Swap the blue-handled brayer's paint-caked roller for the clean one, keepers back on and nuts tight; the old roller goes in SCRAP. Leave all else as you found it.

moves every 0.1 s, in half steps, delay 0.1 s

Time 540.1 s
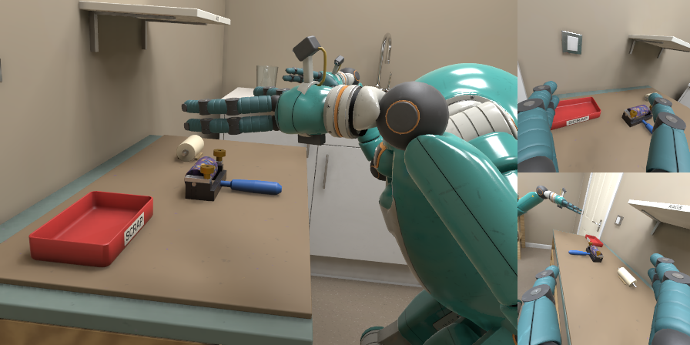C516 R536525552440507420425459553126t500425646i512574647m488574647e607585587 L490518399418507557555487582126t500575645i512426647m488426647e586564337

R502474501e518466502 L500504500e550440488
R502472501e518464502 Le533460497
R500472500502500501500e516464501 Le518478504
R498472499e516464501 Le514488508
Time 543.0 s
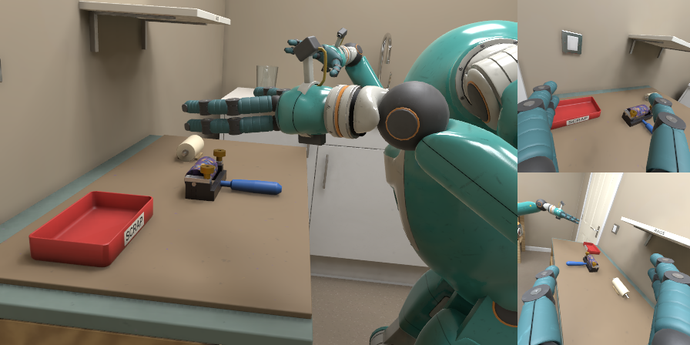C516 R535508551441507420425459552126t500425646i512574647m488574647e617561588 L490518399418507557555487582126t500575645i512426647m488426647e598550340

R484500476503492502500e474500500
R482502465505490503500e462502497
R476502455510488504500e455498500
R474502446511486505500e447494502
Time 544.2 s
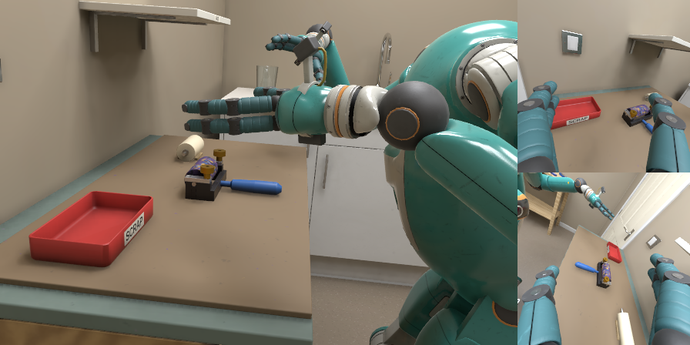C516 R522510509472532410423437502126t500425646i512574647m488574647e577551587 L490518399418507557555487582126t500575645i512426647m488426647e598550340

R496512408534478517500
R500516413537478520500e421436484
R504520418538478521500e426430483
R504524425540480523500e432424481
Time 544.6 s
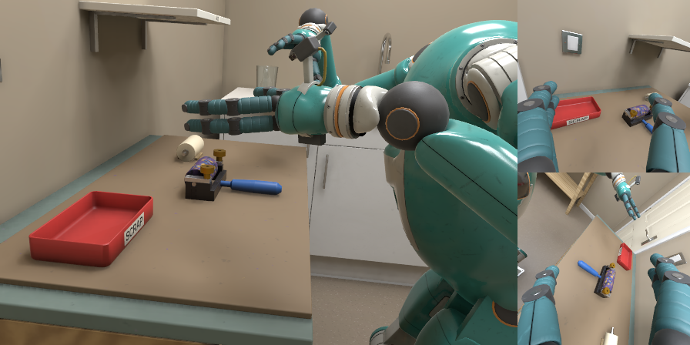C516 R522514490480553418435430471126t500425646i512574647m488574647e559537584 L490518399418507557555487582126t500575645i512426647m488426647e598550340

R505526435539480524500e438422478
R503530446541482525500e445420475
R501532456541484525500e450418474
R499530467540484527500e459414475
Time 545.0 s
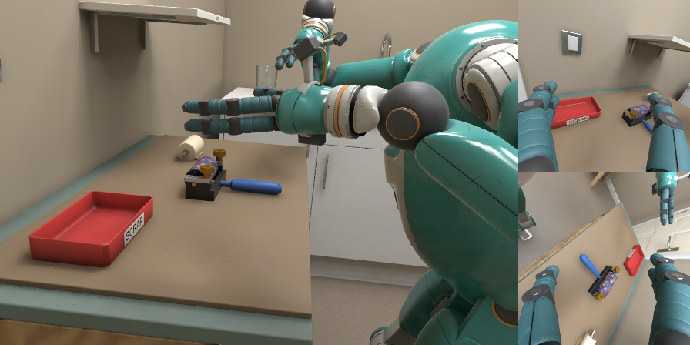C516 R522521478479572434453434442126t500425646i512574647m488574647e547520578 L490518399418507557555487582126t500575645i512426647m488426647e598550340

R496530476540486527500e466416475
R492526486540490527500e474416474
R489526495538490526500e481420474
R485522502535492524500e487424475
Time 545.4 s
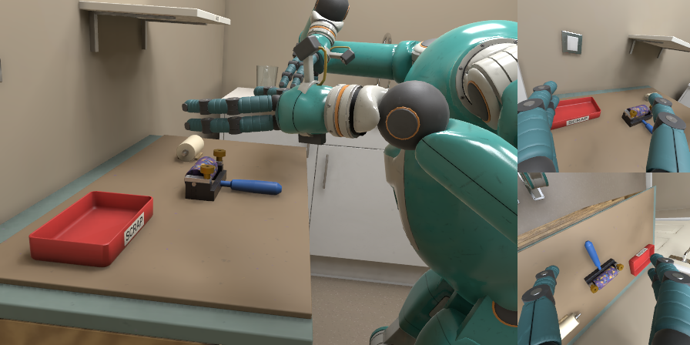C516 R520528475468584456472447420126t500425646i512574647m488574647e541502573 L490518399418507557555487582126t500575645i512426647m488426647e598550340

R484518507533494523500e490430478
R484512511530494523500e495434478
R482508514527494521500e499442478
R481504516526496519500e502446482
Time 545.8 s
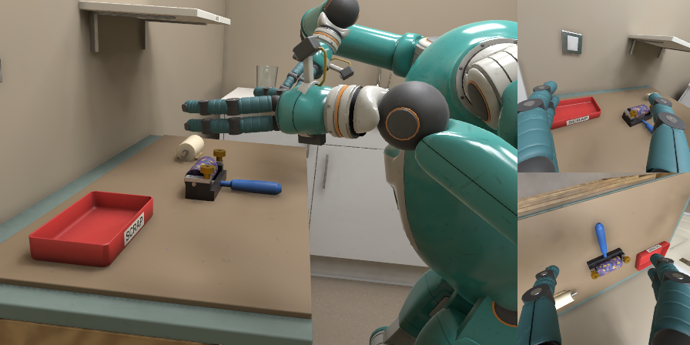C516 R516531478455585474484463409126t500425646i512574647m488574647e539488568 L490518399418507557555487582126t500575645i512426647m488426647e598550340

R482502517523498516500e503450483
R484502514518498513500e504458486
R487500513514498511500e505468489
R491496511513498510500e504474490
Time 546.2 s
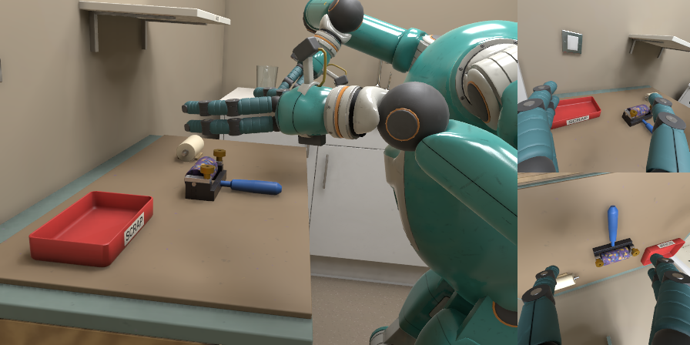C516 R512531481447583485489475404126t500425646i512574647m488574647e540479565 L490518399418507557555487582126t500575645i512426647m488426647e598550340

R493498507509500505500e503482492
R495502504505500503500
hold
hold
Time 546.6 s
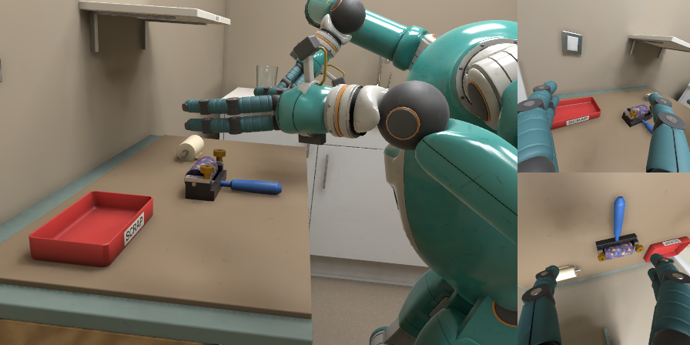C516 R511531482444582489490479403126t500425646i512574647m488574647e540476564 L490518399418507557555487582126t500575645i512426647m488426647e598550340

hold
R500504496t500504500i500496500m500496500 L496502514496500500500t500496500i500504500m500504500
R500510493t500512500i500488500m500488500 L490504531489500498500t500488500i500512500m500512500
R497514489 L481506549482502496500t500488500i500512500m500512500
